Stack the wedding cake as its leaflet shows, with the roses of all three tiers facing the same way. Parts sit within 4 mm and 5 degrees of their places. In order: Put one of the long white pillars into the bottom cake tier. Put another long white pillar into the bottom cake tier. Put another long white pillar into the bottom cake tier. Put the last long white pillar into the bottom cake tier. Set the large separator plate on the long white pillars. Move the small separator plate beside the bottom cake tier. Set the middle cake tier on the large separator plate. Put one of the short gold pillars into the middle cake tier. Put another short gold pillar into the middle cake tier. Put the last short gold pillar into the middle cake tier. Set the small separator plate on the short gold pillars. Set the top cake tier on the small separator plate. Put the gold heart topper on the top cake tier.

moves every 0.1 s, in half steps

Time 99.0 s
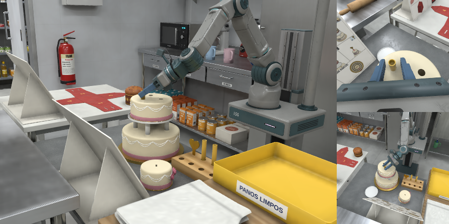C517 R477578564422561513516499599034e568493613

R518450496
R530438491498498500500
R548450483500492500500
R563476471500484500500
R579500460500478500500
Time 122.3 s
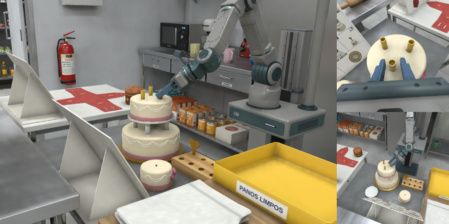C517 R493580566422561513516499599033e577487614

R508472498
R508450498
R500438502498498500500
R470442507498490500500
R438458509500484502500e491496530
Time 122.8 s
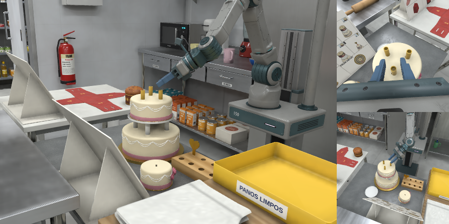C517 R492568566421561510513500599033e582483619

R410472514500478502500
R396478516500474502488
R392478518500472502500
R392480518500474504500
R392482518500472504500
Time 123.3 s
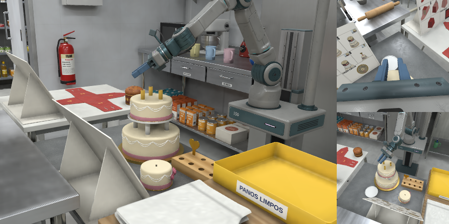C517 R466562570420560494492500600021e572486625

R392484518500470504500
R392494518498468502500
R396512516498466502500
R404540514498464504500
R418564510498462504500
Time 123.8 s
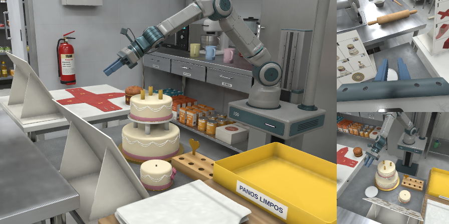C517 R439563574424558471464500593021e553499637

R438586505498462504500
R458598505498464504500
R480608500498468504500
R492612496498472502500
R498614494498472502500
